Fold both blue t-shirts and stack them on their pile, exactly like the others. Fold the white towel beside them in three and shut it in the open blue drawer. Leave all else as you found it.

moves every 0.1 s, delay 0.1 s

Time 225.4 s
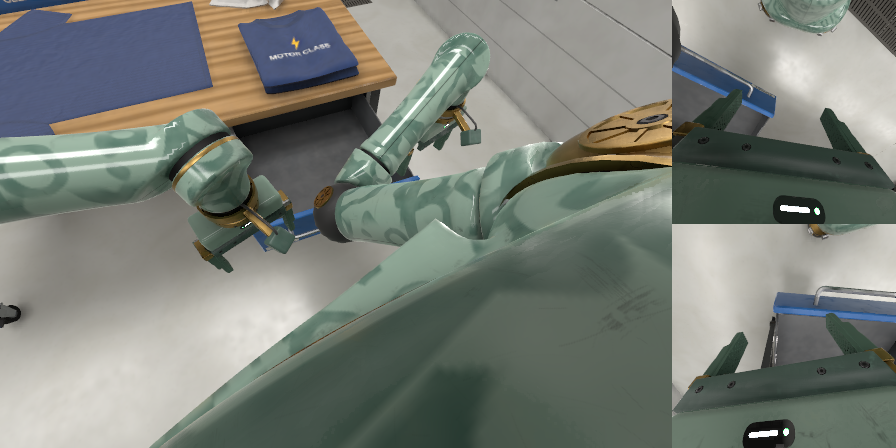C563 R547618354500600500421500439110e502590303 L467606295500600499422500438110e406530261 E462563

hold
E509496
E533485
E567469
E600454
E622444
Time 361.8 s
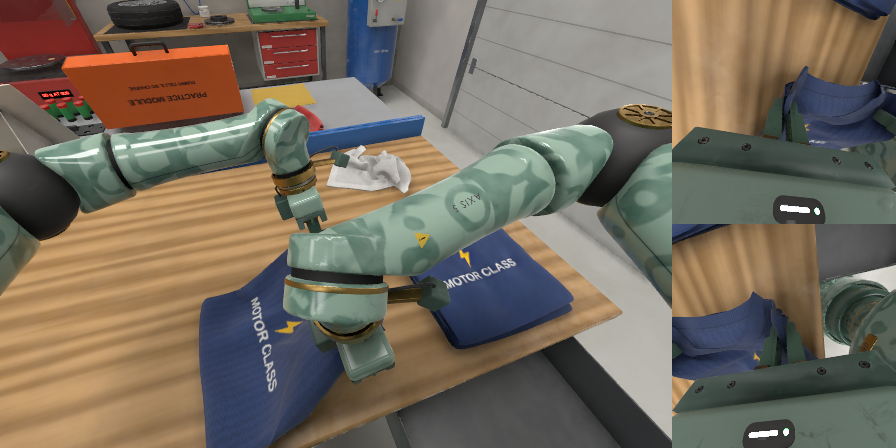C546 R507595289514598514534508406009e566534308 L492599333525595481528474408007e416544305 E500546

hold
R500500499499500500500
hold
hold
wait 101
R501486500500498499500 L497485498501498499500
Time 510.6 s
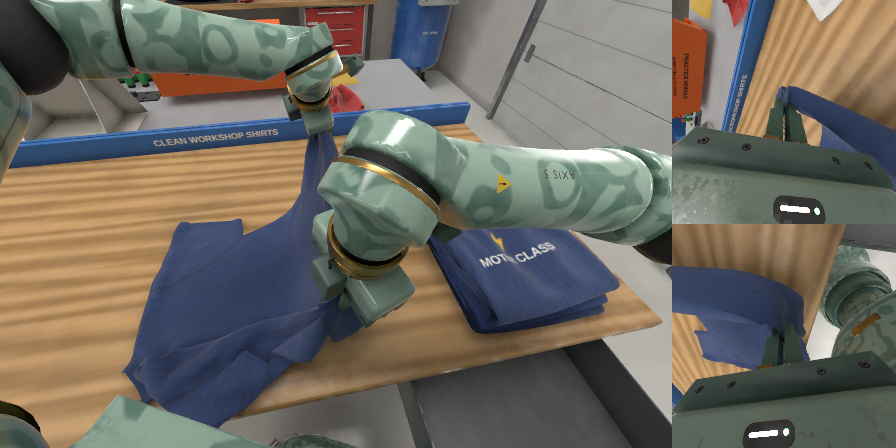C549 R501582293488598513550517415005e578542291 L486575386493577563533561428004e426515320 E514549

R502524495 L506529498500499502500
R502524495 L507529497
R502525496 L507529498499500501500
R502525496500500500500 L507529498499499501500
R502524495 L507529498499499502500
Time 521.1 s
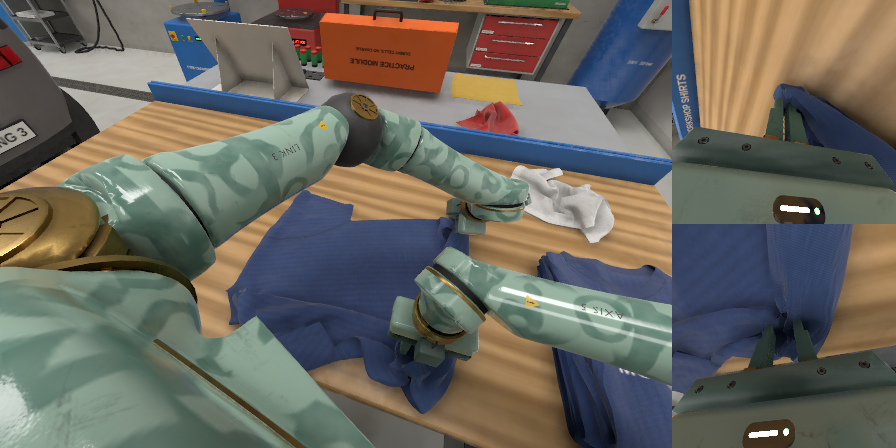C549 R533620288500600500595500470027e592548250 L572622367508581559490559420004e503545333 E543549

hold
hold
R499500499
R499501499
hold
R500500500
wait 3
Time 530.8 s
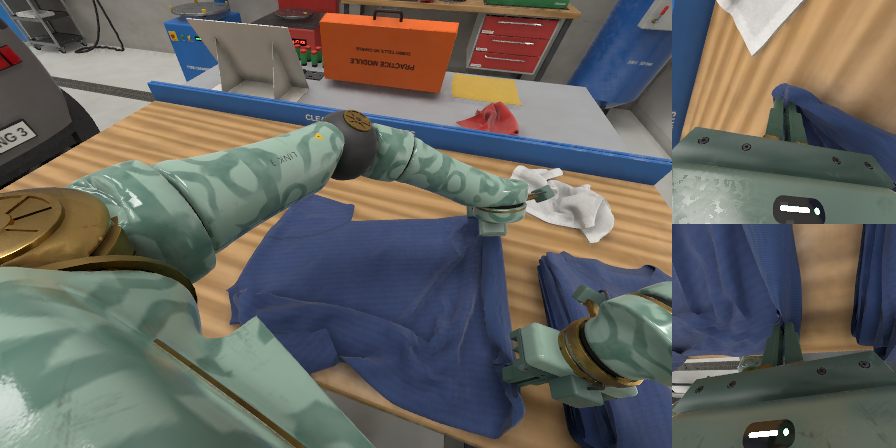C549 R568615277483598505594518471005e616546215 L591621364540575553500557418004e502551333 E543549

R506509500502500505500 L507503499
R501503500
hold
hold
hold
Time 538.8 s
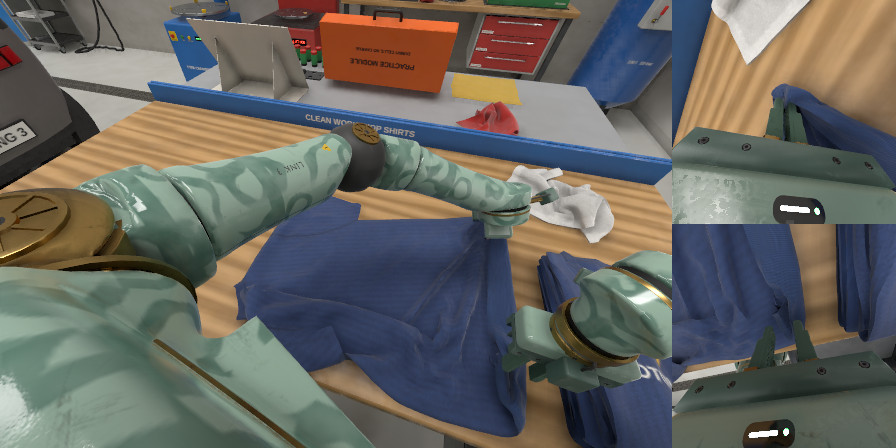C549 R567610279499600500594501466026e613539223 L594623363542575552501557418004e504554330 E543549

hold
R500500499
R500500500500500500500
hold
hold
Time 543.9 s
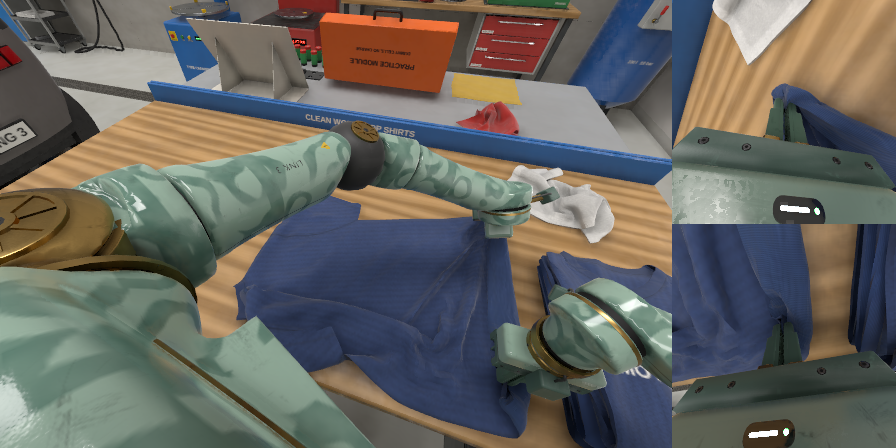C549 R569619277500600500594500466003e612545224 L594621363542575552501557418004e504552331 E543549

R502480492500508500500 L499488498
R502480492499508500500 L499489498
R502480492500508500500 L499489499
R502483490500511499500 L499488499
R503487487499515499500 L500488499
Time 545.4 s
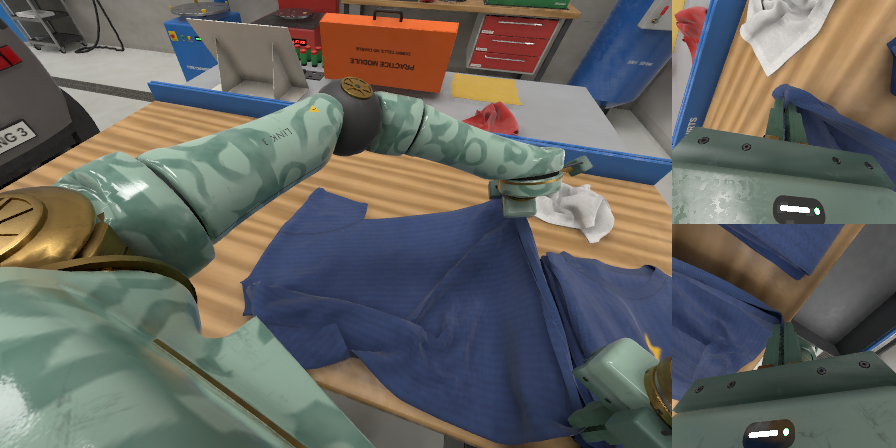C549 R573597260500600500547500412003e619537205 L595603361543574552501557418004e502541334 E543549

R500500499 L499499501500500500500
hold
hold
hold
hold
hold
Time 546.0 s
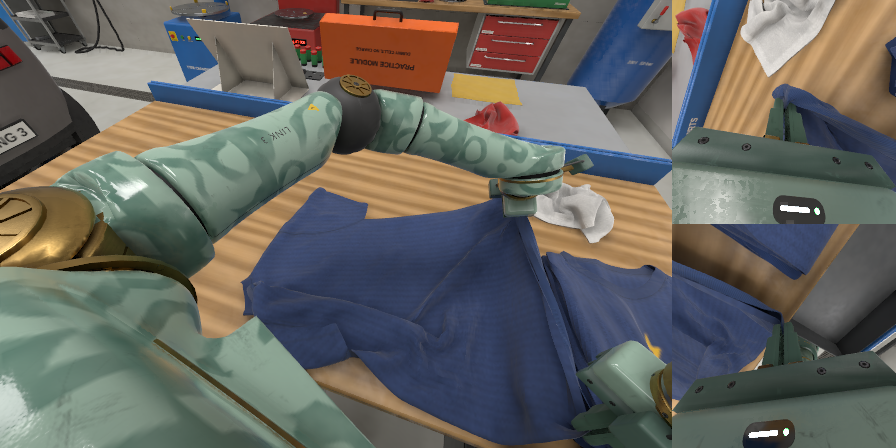C549 R573597260500600500546500411003e619537204 L595603361543574551500557418004e502541334 E543549

hold
R494493502 L496494502
R488486505501499500500 L491488504501499501500
R483481506501498500500 L488483506502499501500
R481480506501497500500e496488516 L486480506
R480477508502497501500e495485516 L485477506502499501500
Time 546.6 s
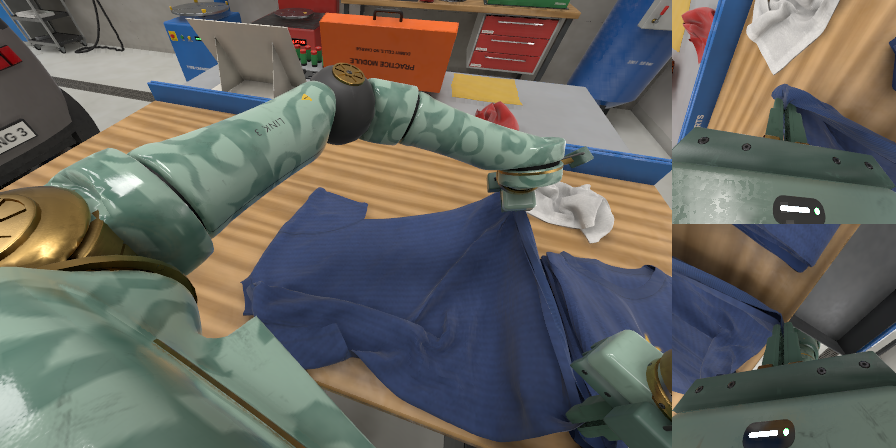C549 R569592261500600501548501412003e618534208 L592599362542574553501558418004e499537336 E543549

R478475509503497501500 L484476507
R476473509503497501500 L483474507502499501500
R474471510502497500500 L481472508502499502500
R473470511502497500500 L480470508502499502500
R472469512503496501500 L480469508502499501500
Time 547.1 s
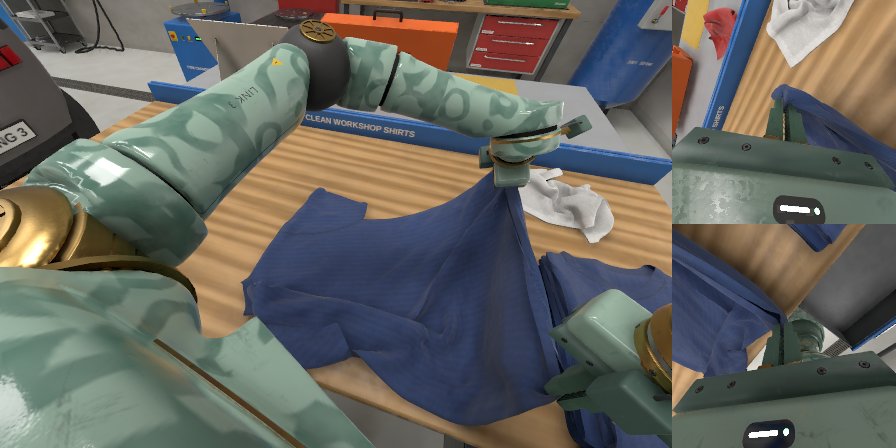C549 R557579266500600506553505415003e614526219 L583586366540573555500560420004e491528341 E543549

R472468511503496501500 L480469508502498501500
R472468511503496501500 L479469508502498502500
R472468511503496501500 L479468509502499502500
R472469511503496501500 L479469509502499502500
R473470511504496501500 L480470508502499502500
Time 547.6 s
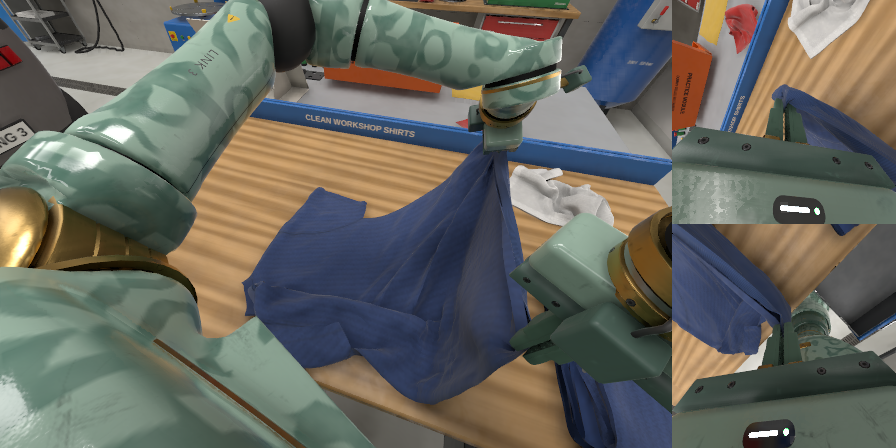C549 R542562273498599511559510420003e605516231 L573569370537573558500562422004e481517343 E543549

R474471511503497501500 L481471507502499501500
R475472510503497500500 L482473507502499501500
R477474509503497500500 L483474507502499501500
R479476508503497501500 L485477506502499501500
R481478507502497501500 L487479505502499501500
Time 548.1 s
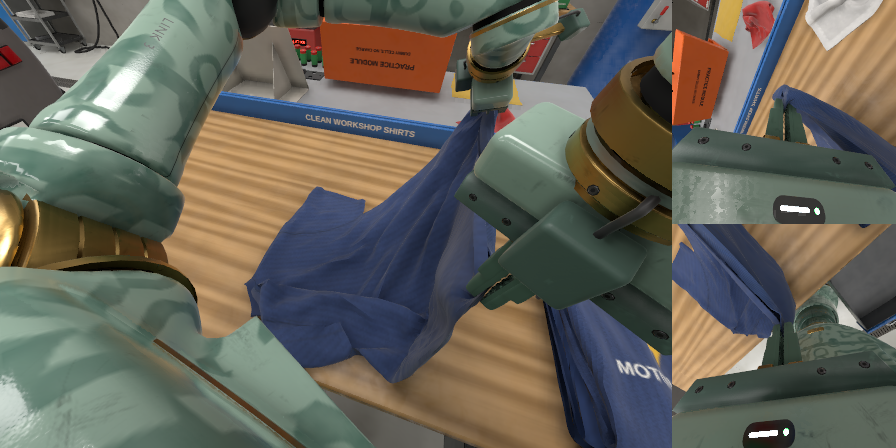C549 R528546278497599517564514425003e594505239 L563554374534572561500565424004e472509343 E543549

R484481507502497501500 L488481504502499501500
R486484506 L490484504
R492491503501499500500 L494491502
R497497500
hold
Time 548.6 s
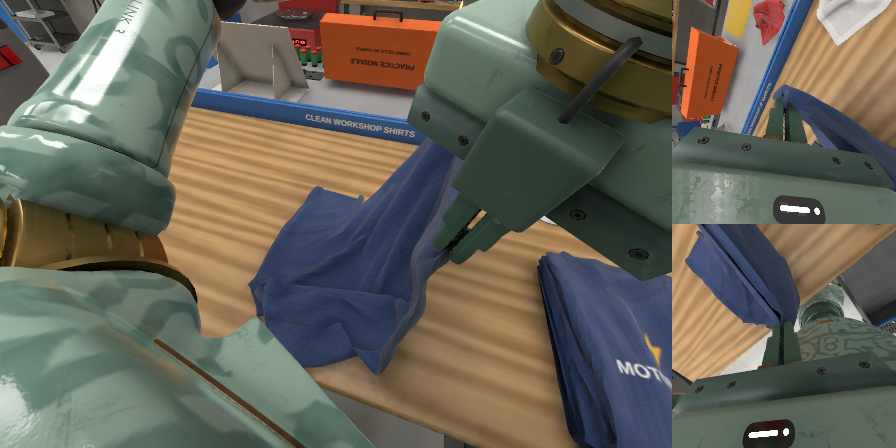C549 R520537282496598519567517428003e587499242 L557546376533571562500566425004e467505343 E543549

L501499500
hold
hold
hold
hold
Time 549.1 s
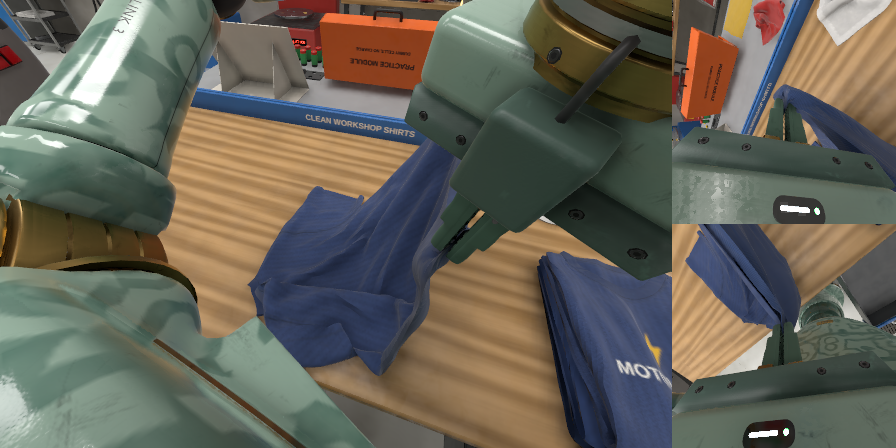C549 R520537282496598519567517428003e587499242 L557546376533571562500566425004e467505343 E543549

hold
R499498499 L499497500
R499494499e500493497 L499493499e501493497
R499489499e499487494 L499488499501500500500e501488496
R499484498501500500500e498482493 L499483499e501486496
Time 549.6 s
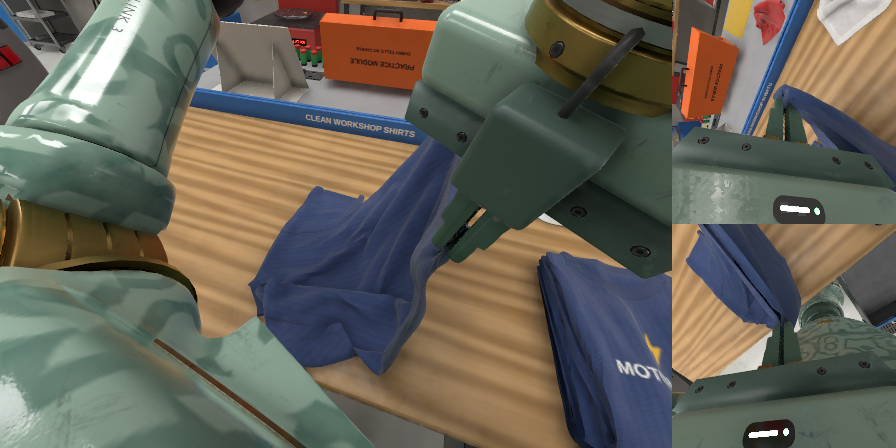C549 R520537282496598519567517428003e586499242 L557545376533571562500566425004e466504342 E543549

R499481498e498479493 L499480499e501485497
R499478499e497476492 L500476499e501481496
R499475499e496474491 L500474500e501479495
R500477499e497476492 L500477500e501481495
R500479500e498479494 L500480499e501482496
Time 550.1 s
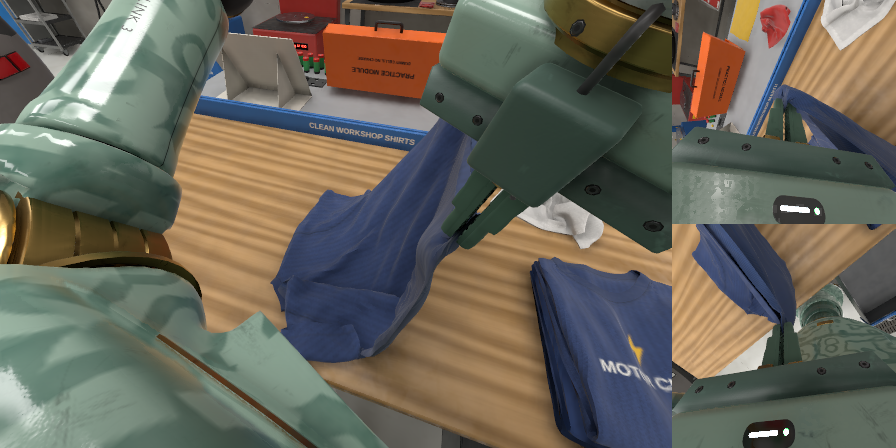C549 R522536284496598520567517428003e587496240 L560543379533571563500567425004e469505343 E543549

R500480500e498479495 L500481500e501482496
R500478499e497477494 L500478500e501480496
R499479499e498478495 L499478499e500480496
R499479499e498478495 L499479499e500480496
R500479499e498478495 L500478500e501481496
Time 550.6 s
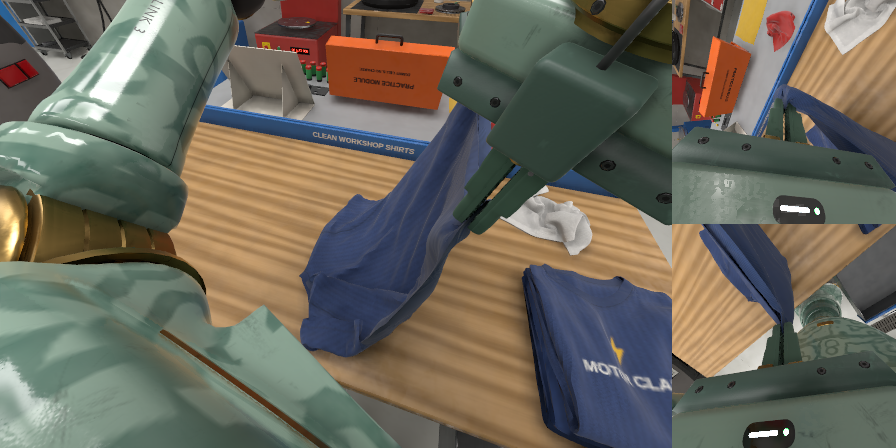C549 R525536287496598520567518428003e588496240 L562543382533571563500567425004e472505343 E543549

R500479500e498479495 L500479500e501481497
R500480500e498479496 L500480500e501481497
R499479499e498478496 L500479500e501481497
R499478499e498477495 L500477500e501480496
R500480499e499480496 L500480500e501481497
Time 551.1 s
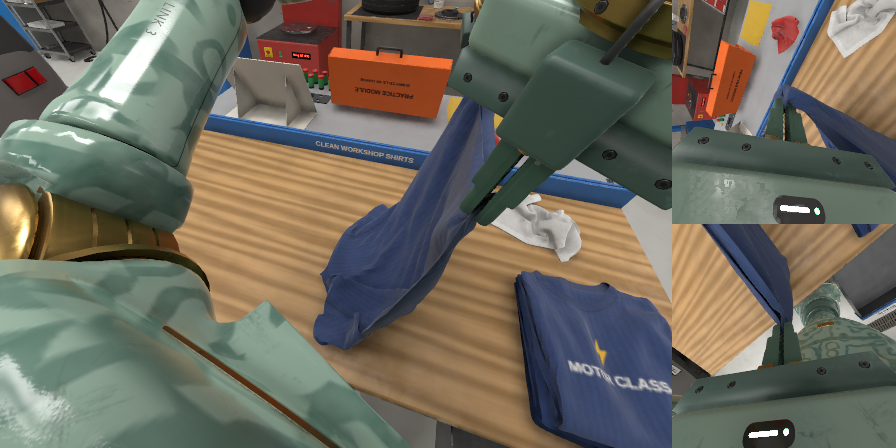C549 R527536289496598520567517428003e589495240 L564544384533571563500567425004e474506344 E543549

R500480499e499480497 L500481500e501482497
R500480500e499480497 L500480500e501481498
R500479500e499479497 L500479500e501480497
R500479499e499478496 L500478500e501480497
R500480499e499479497 L500480500e501481498
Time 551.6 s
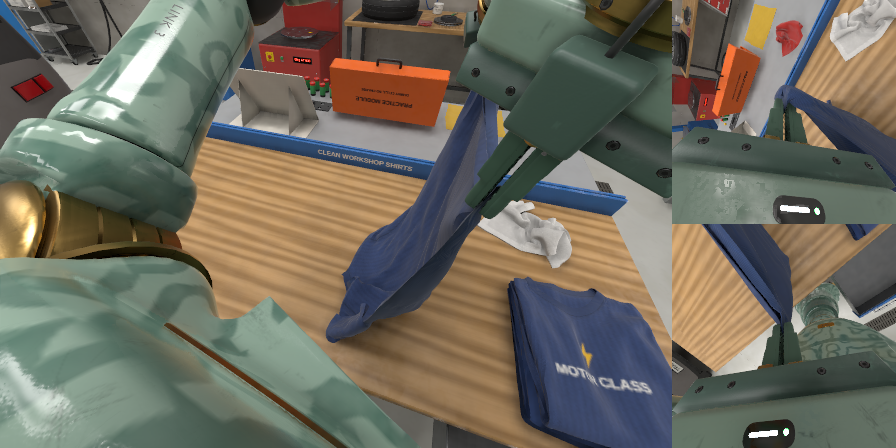C549 R529536291496598520567517428003e589495240 L566544386533571563500567425004e476507344 E543549

R500479499e499479497 L500480499e501481498
R499479500e499479497 L500480500e501481498
R499481500e499480498 L500480500e501481498
R500481499e499480498 L499481500e501482498
R500481499e500480498 L499481500e501482499
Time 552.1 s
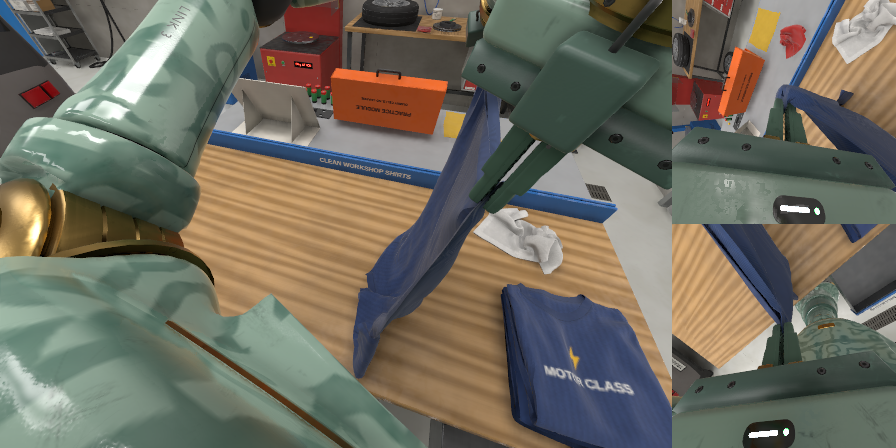C549 R530536293496598520567518428003e590494239 L567544387533571563500567425004e477507344 E543549

R500479499e499479498 L500480500e502481499
R500480499e499479498 L500480500e502481498
R500482499e500481498 L500483499e502483499
R499486500500500501500e501482499 L500486500500500500500e501485500
R499491500e501487500 L500491500e501489500
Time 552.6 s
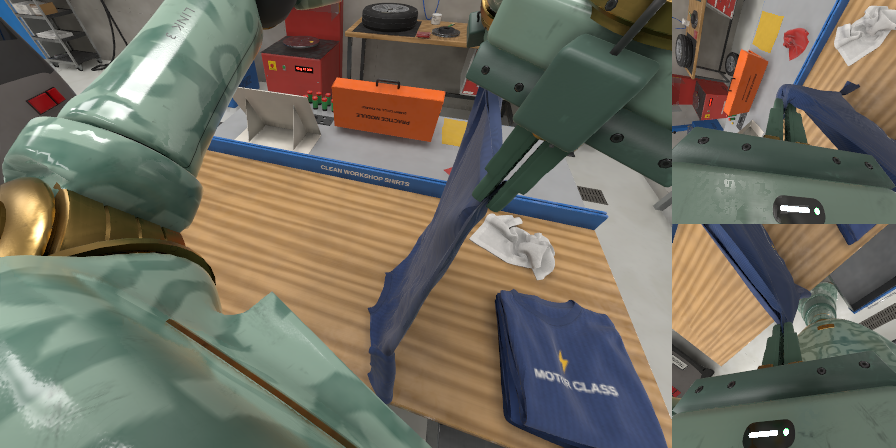C549 R531536293496598520567517428003e590494239 L568545388533571563500567425004e478508344 E543549

Re500493499
R500499499 L499499500
hold
hold
hold
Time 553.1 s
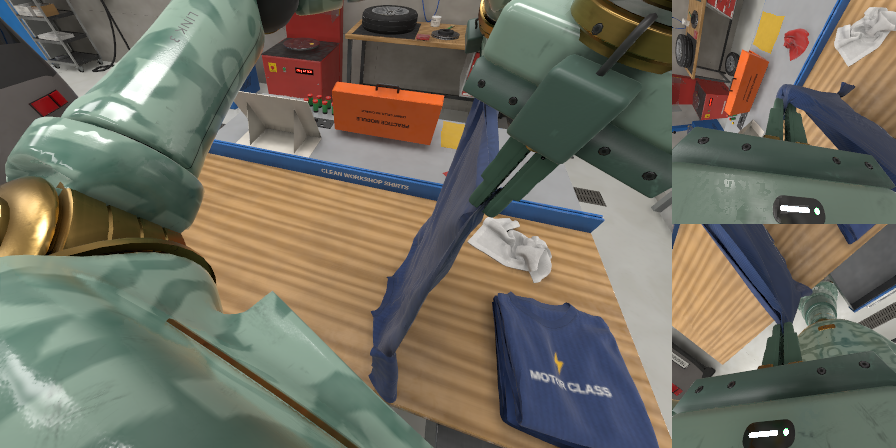C549 R531538294495598520567518428003e590494239 L568547388533571563499566425004e478509345 E543549

hold
hold
hold
hold
hold
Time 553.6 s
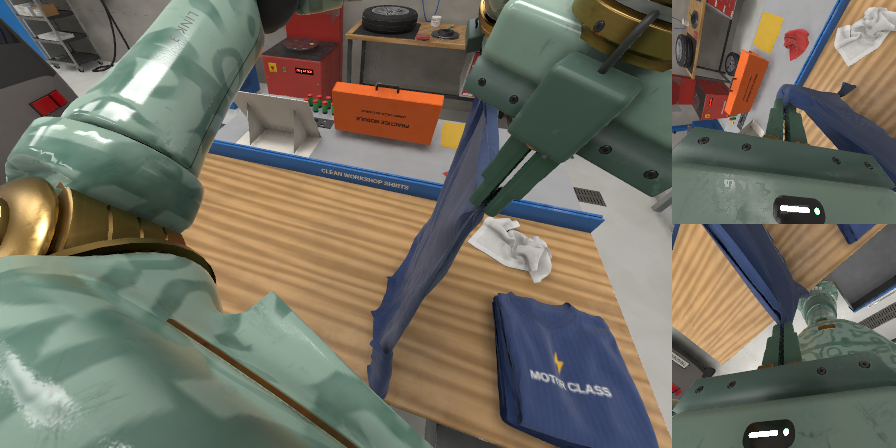C549 R531538294495598520567518428003e590494239 L568546388533571563499566425004e478509345 E543549

hold
R498487508502499499500 L504488507503500500500
R497475518504498499500 L507478514505501499500
R496470522505497499500 L508474516507502499500
R495470522505497498500 L508474516507502499500
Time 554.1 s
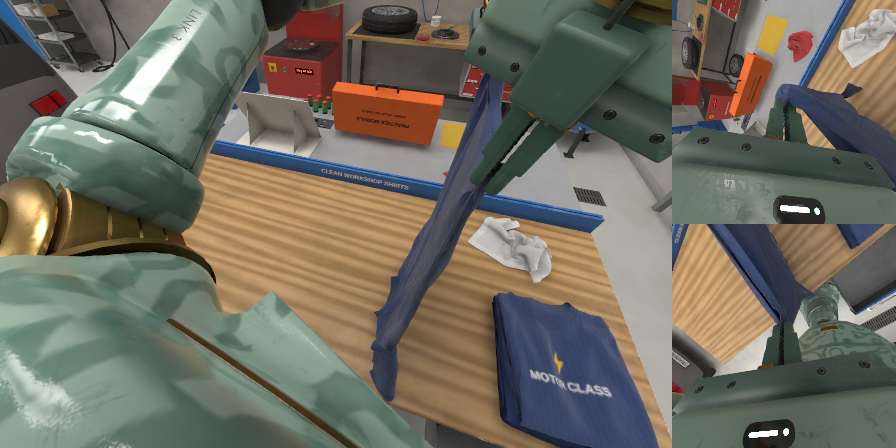C549 R531533297496597522568519429003e587491239 L570542391533569565499569427004e480508344 E543549

R495470522506497498500 L508473516507501499500
R496470521506497498500 L508474515507502499500
R496470521506497499500 L508474515507502499500
R496471520505498499500 L508476515506502499500
R497481513503499499500 L505485510504501499500
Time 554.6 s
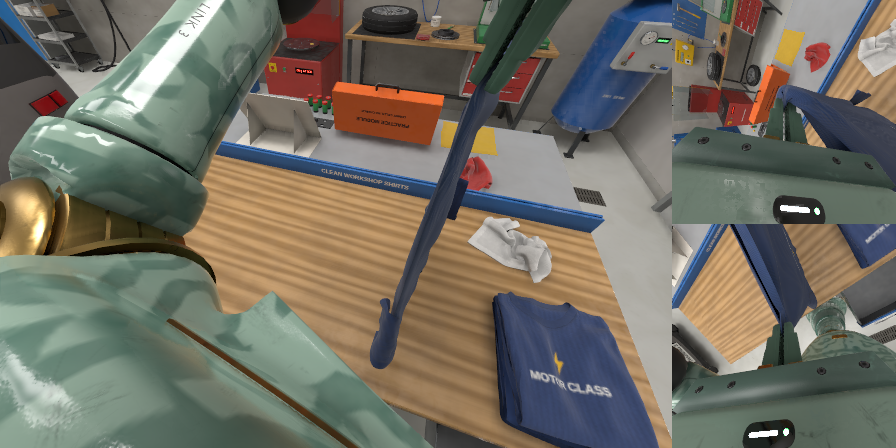C549 R528517309498595531573523435003e577485241 L575528400536560571497577436004e486506340 E543549

hold
hold
hold
hold
hold
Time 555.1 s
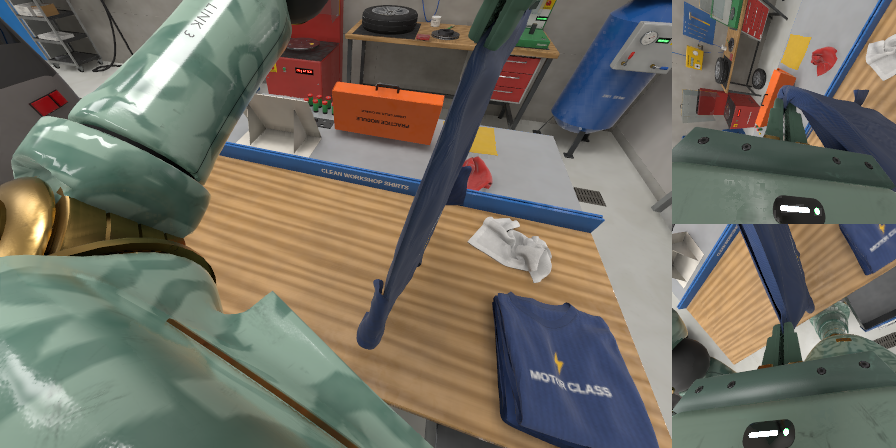C549 R528513313499594534573524436003e573483242 L576525403538558573497579439004e488506339 E543549

hold
hold
B499502500
B498505500
B496508500
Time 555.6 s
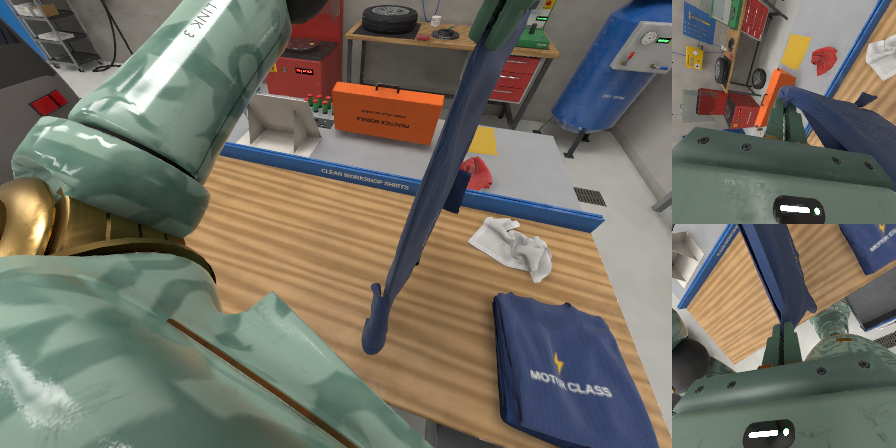C549 R528513313499594533573524436003e573483242 L576525403538558572497579439004e487506340 E543549

B495511500
B494514500
B493516500
B492518500
B491521500
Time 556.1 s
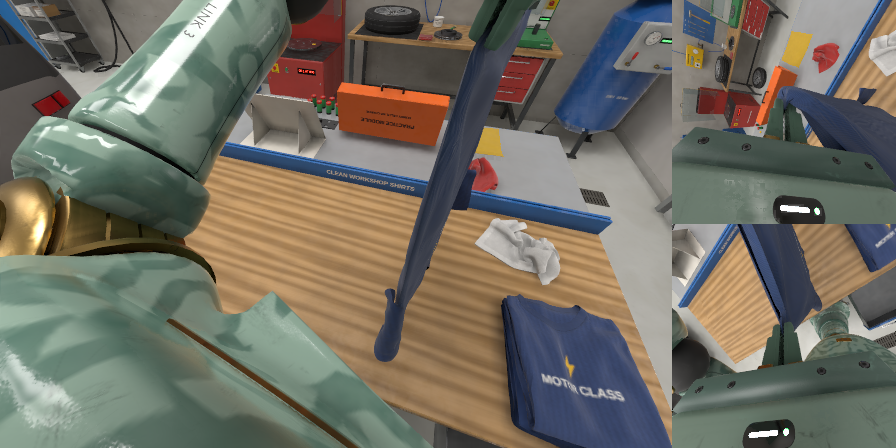C549 R528513313499594533573524436003e573483242 L576525403538558572497579439004e487506339 E543549

B490524499
B489526499
B487528500
B486530500
L499498499 B486532500
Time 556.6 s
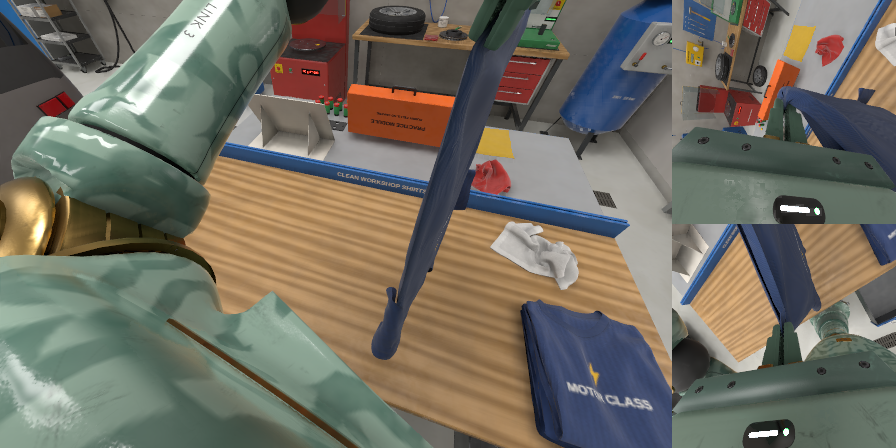C549 R528513313499594533573524436003e573483242 L576525403538558572497579439004e487506339 E543549

B485534500
B484535500
B484537499
B484538499
B483539500
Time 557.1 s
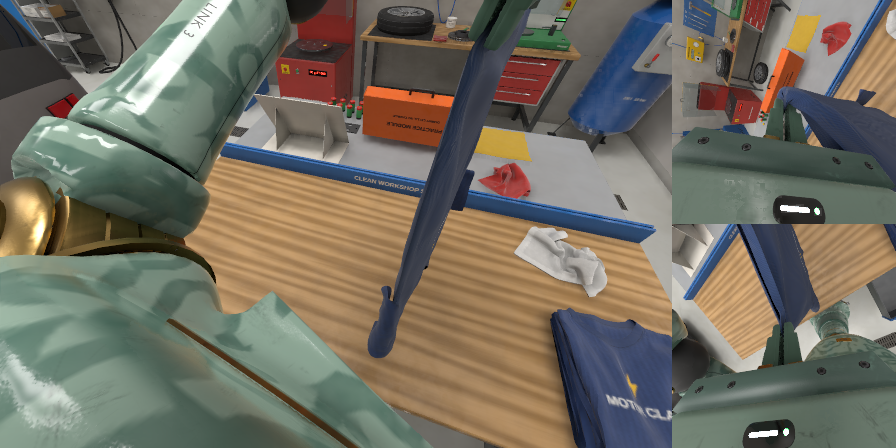C549 R528513313499594533573524436003e573483242 L576525403538558572497579439004e487505339 E543549

B482541500
B481542500
B481542500
B481542500
B481543499
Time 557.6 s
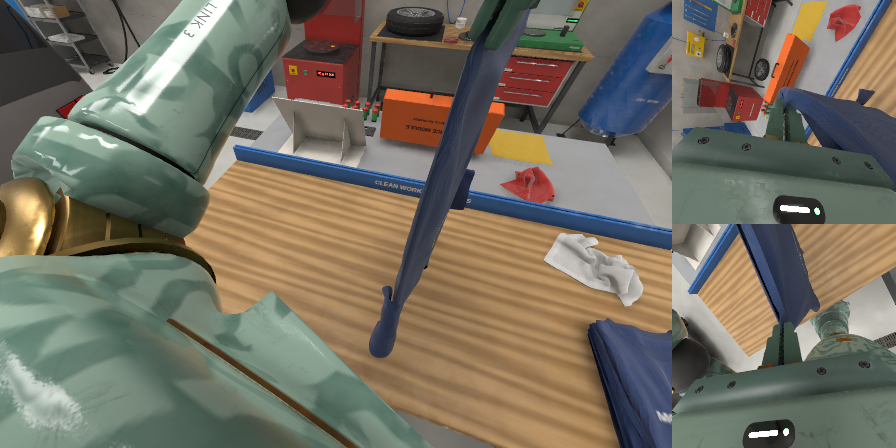C549 R528513313499594533573524436003e573483242 L576525403538558572497579439004e488505339 E543549

B481543499
B481543500
B481543500
B482542500
B482542500
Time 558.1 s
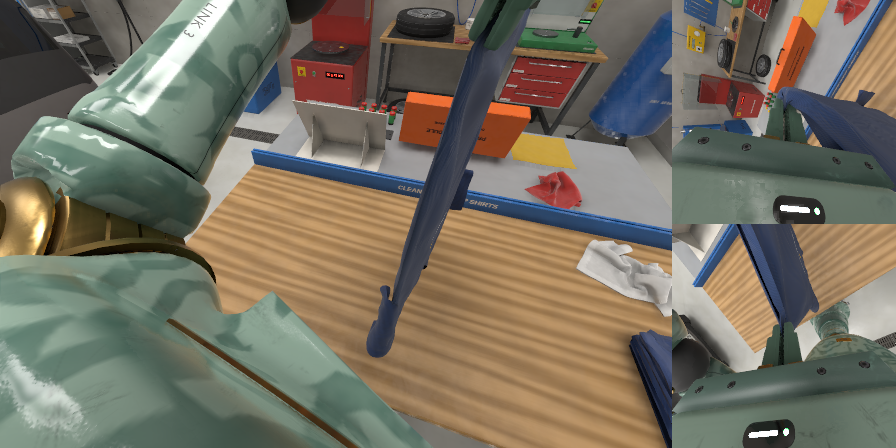C549 R528513313499594533573524436003e573483242 L576525403538558572497579439004e488505339 E543549

B482541500
B482540499
B483539499
B483537500
B484536500
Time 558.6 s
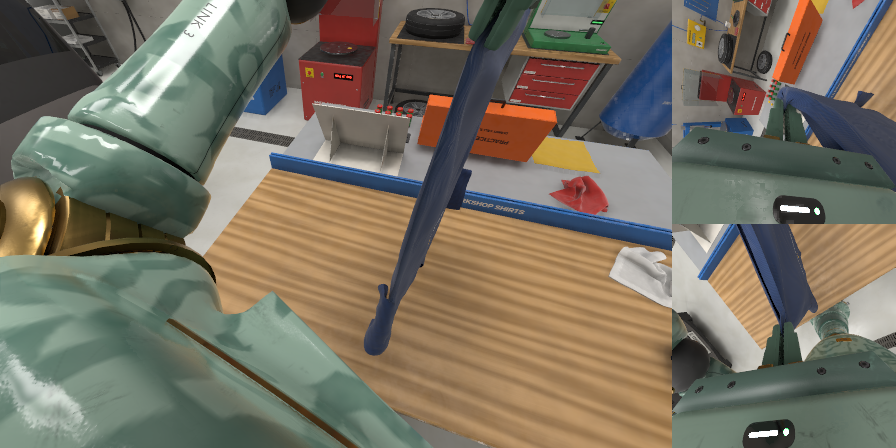C549 R528513313499594533573524436003e573483242 L576525403538558572497579439004e488505339 E543549

B485534500
B486533499
B486531500
B487529500
B488526500
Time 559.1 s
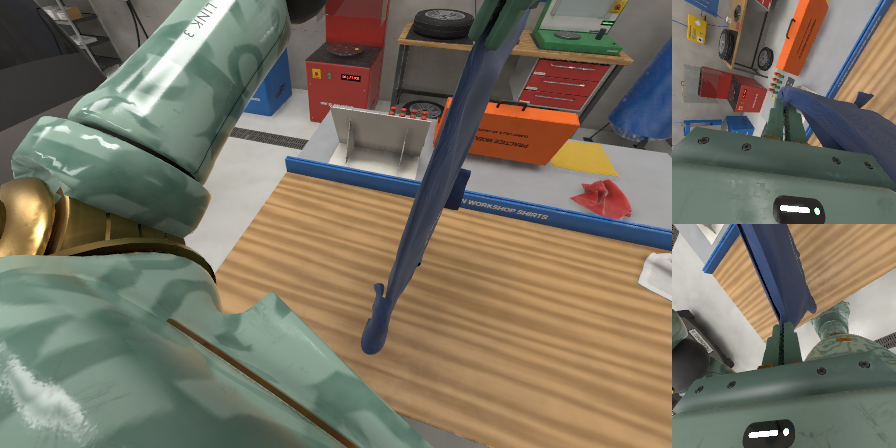C549 R528513313499594533573524436003e573483242 L576525403538558572497579439004e488505339 E543549

B490524499
B491522500
B492519500
B492516500
B493514500
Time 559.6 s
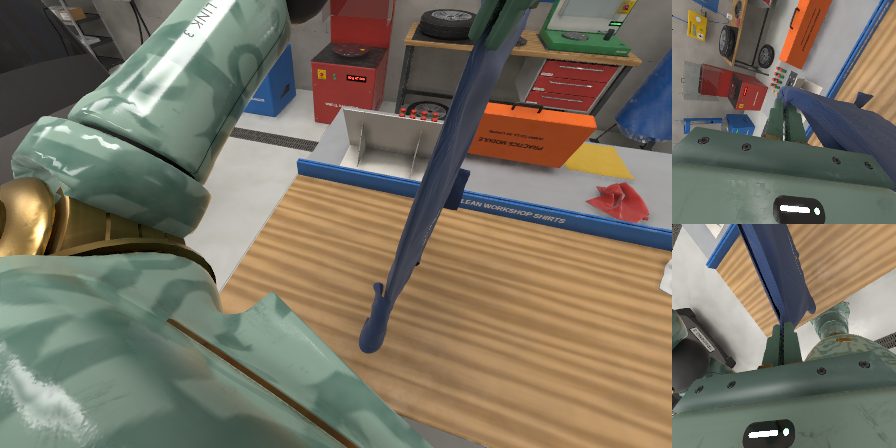C549 R528513313499594533573523436003e573483241 L576525403538558572497579439004e488505339 E543549

B495512500
B497509500
B498506500
B498503500
hold
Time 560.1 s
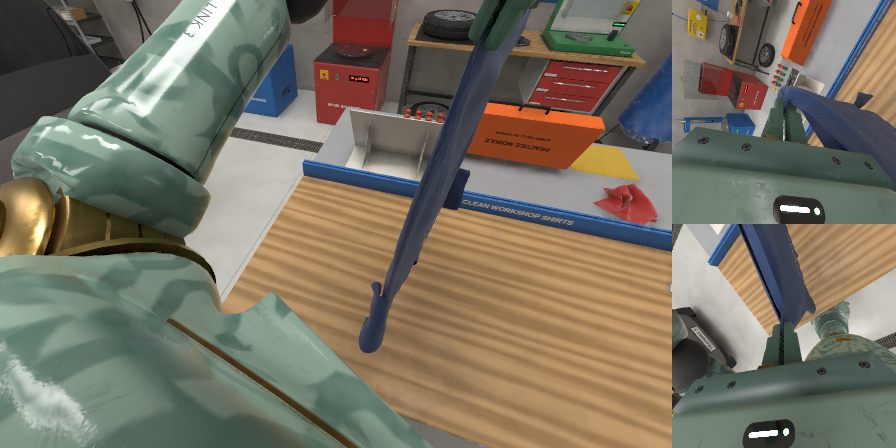C549 R528513313499594533573523436003e573483241 L576525403538558572497579439004e488505339 E543549

hold
R500499498
hold
hold
hold
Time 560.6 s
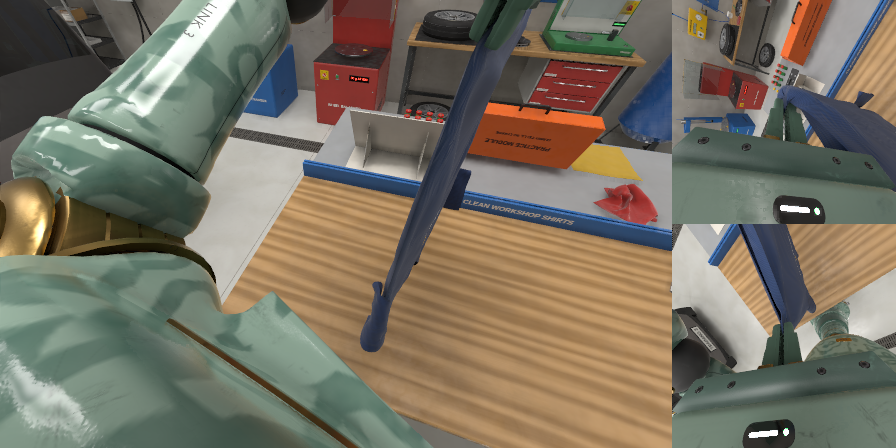C549 R528513313499594534573524436003e573483242 L576525403538558573497579439004e488505340 E543549

hold
hold
hold
hold
hold
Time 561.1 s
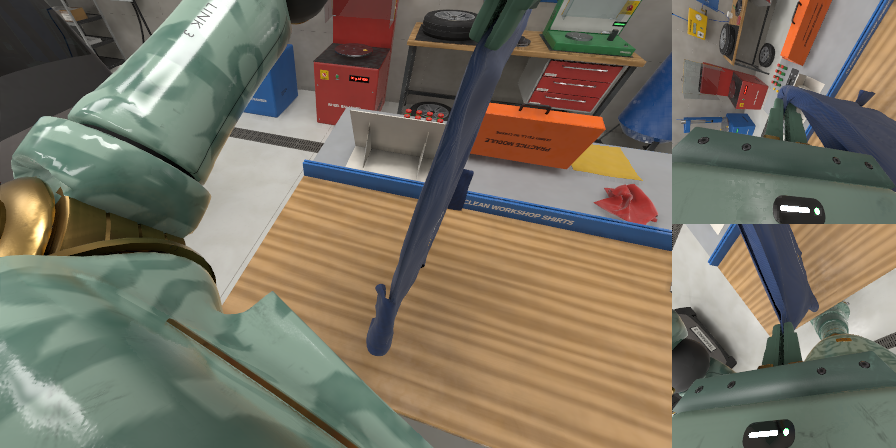C549 R528513313499594533573524436003e573483242 L576525403538558573497579439004e488505340 E543549

hold
E492499
E468496
E437493
E414490
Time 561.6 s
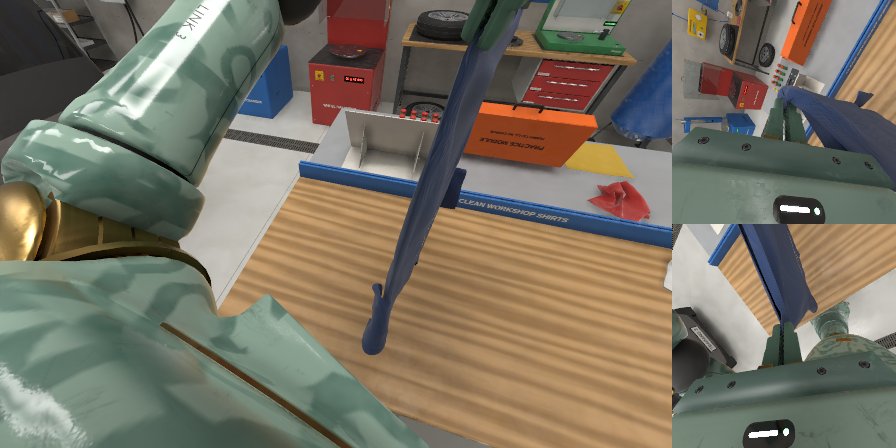C548 R525513314498594533576524439003e572483244 L569525405535558574500579439004e484506339 E541548

E411490
L500499499 E431492
hold
hold
hold
